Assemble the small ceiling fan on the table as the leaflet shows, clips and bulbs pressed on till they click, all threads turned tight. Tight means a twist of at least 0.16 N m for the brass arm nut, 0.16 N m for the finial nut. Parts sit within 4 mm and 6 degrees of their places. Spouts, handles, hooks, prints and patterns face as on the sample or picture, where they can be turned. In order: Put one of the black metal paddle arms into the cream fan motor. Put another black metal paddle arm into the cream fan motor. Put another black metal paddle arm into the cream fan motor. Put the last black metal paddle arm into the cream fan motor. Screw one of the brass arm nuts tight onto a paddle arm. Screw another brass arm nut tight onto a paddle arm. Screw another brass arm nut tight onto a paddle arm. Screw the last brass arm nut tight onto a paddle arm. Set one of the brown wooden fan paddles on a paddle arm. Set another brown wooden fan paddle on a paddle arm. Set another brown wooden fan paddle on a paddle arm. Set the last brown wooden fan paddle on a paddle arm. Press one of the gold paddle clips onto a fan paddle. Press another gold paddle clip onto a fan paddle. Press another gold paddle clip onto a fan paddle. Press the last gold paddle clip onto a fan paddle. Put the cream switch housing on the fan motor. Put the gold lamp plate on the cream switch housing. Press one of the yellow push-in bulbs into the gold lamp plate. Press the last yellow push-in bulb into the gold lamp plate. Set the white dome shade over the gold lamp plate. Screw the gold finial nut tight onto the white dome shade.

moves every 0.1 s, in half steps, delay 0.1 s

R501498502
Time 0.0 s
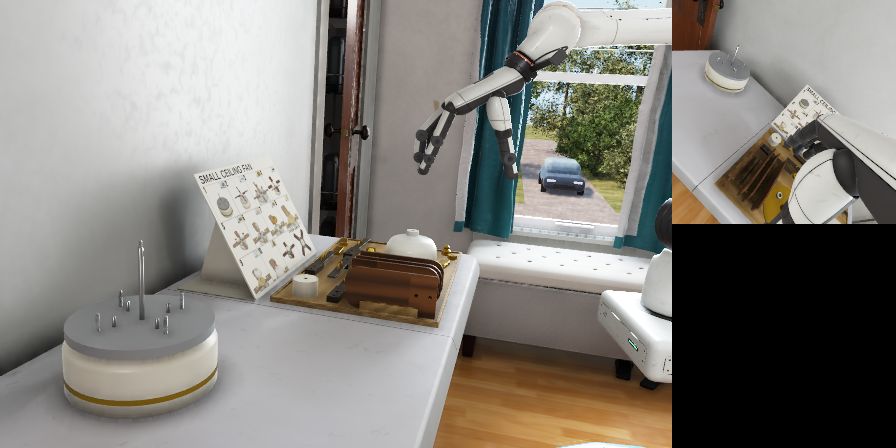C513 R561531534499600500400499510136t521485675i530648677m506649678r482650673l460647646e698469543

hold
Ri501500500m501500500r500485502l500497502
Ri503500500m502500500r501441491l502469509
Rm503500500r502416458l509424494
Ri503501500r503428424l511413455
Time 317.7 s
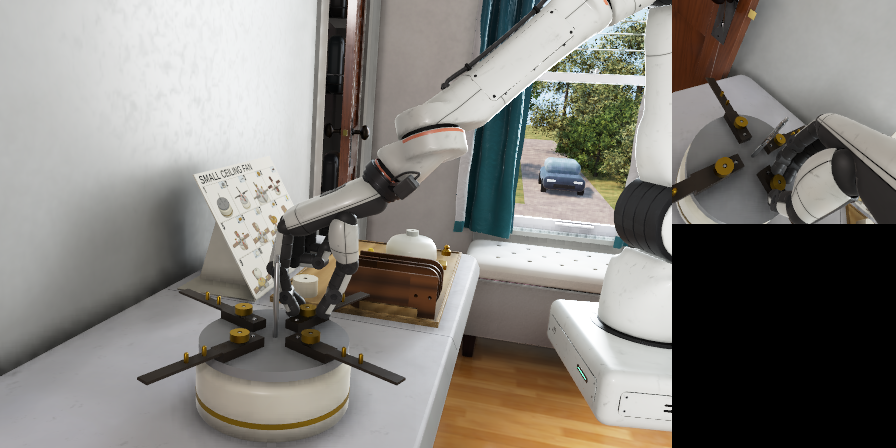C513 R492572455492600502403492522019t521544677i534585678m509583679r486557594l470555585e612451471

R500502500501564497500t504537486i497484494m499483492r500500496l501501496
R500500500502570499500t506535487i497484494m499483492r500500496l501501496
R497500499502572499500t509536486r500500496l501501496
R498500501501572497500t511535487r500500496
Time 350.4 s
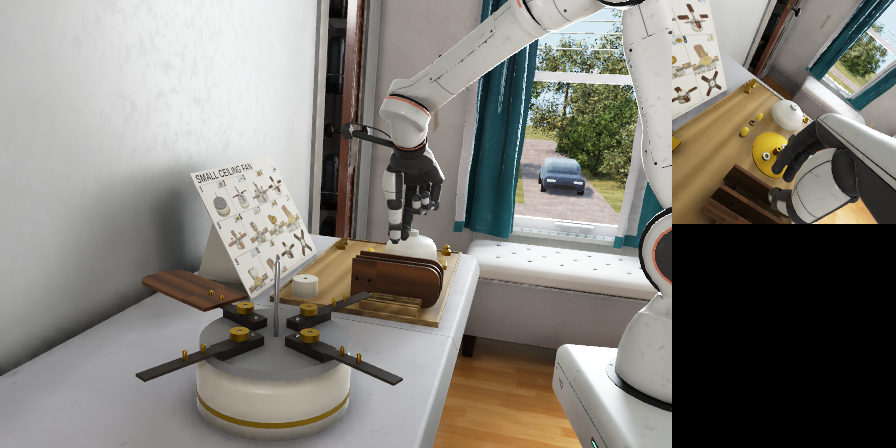C513 R534568554498600499527501596018t521547676i534586678m509586678r486557593l469555585e590456451

hold
hold
hold
hold
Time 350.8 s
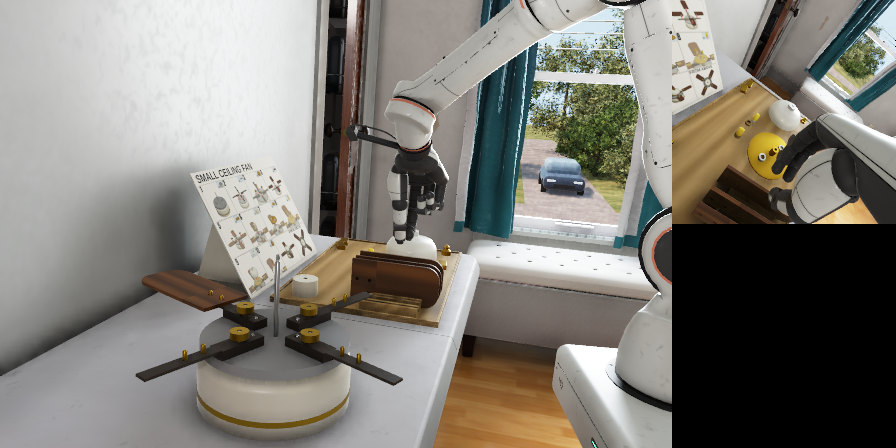C513 R535569555499600500527500596018t521547676i534586678m509586678r486557593l469555585e591456451

hold
R499500496
hold
hold
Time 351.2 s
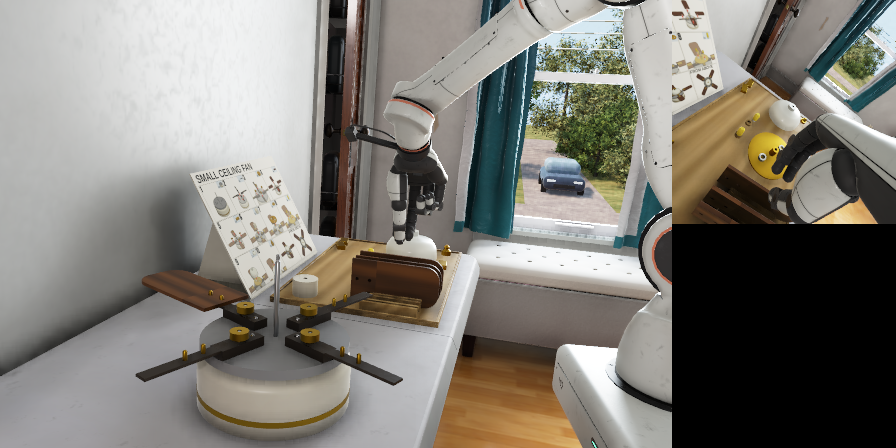C513 R535569554499600500527500596018t521547676i534586678m509586678r486557593l469555585e591456451

R502498499
hold
R502506499t500501500i499498500m500499500
R501520497t501506499i499496499m500497499r500500498l501501498
R501532497502502499500t500502500i500498500m500499500r499500500l501500500
R499536498t500500501i500501500r500500501
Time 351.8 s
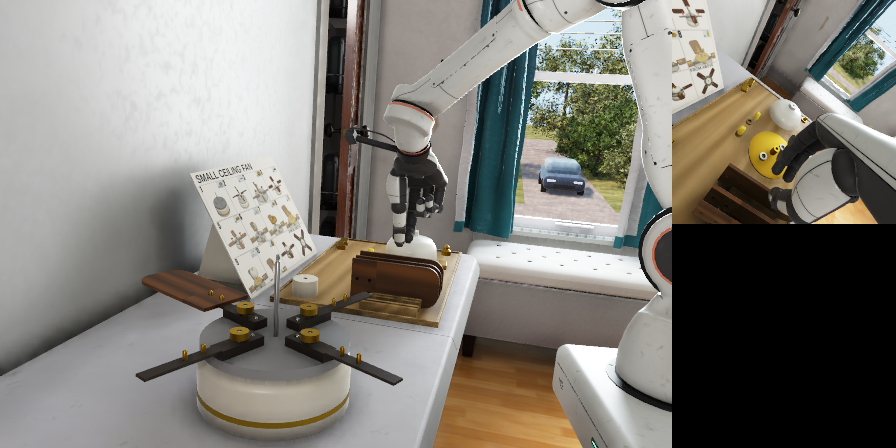C513 R535571554499600500527500596015t522548676i533584678m509585678r486557593l470555584e590457452

R500534500l500500501
R503526503i500501500
R505518507
R503516507
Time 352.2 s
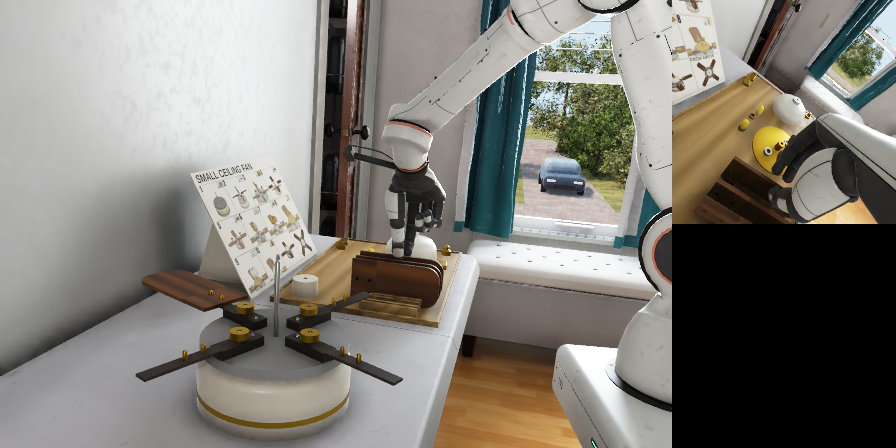C513 R535578555500600501528499596016t521548677i533585678m509585678r486557594l470555585e587458455

R501514504
R500510496
R499504492
R500500494
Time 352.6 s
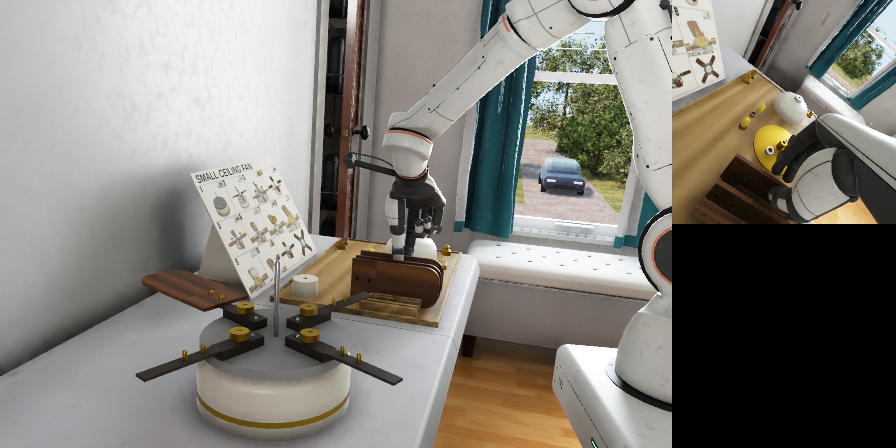C513 R536582556500600501528499596016t521548677i534585678m509585678r486557594l470556585e586459456

hold
hold
hold
Rt500507499i500495500m500495500
hold
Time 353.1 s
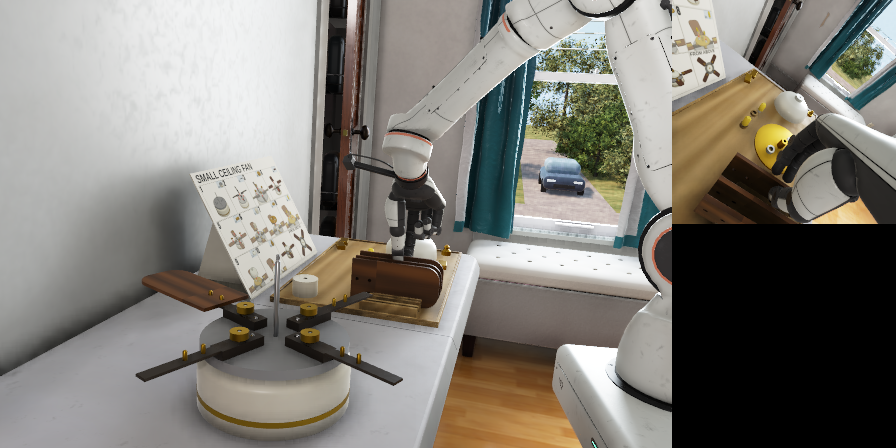C513 R535582555499600501528499596016t521548677i534585678m509585678r486557594l470556585e586459456

Ri500495500m500495500
Rt500499500i500495500m500495500
Ri500495500m500495500
Ri500494500m500495500
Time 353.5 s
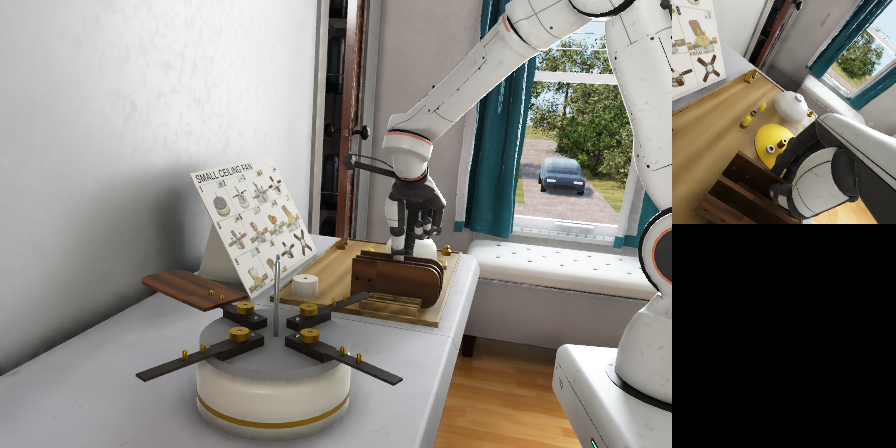C513 R535582555499600501528499596005t521553677i534579678m509579678r486557594l470556585e586459456

Rt500505499i500499499m500499499
Rt501513496i499497498m500498498r500500496l500500497
Rt502520494i498495497m499495497l501500496
Rt502518494i498492497m499493496r500500496l501501496
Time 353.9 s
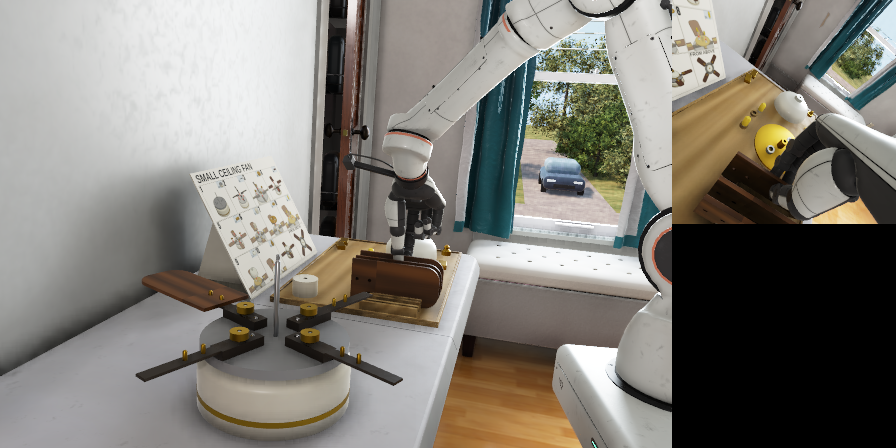C513 R535582555499600501528499596002t521553676i534576678m509577678r486557593l470556584e586459456

Rm499492496r500500496l501501496
Ri498491497r500500496
Rt502517494r500500496l501501497
Rr499501496l500501497
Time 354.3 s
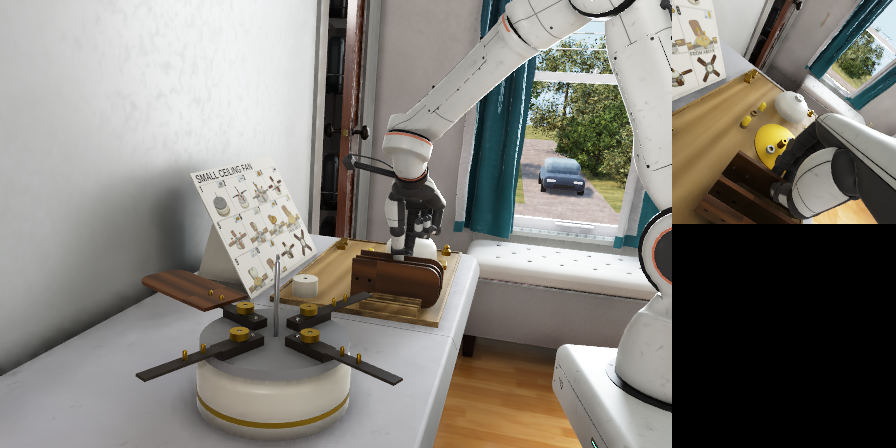C513 R535582555499600501528499596000t521555676i534576678m509576677r486557587l470557579e586459456

R501492497
R501482497r500501496l500501497
R500466500
R500452500r500501497l500501497
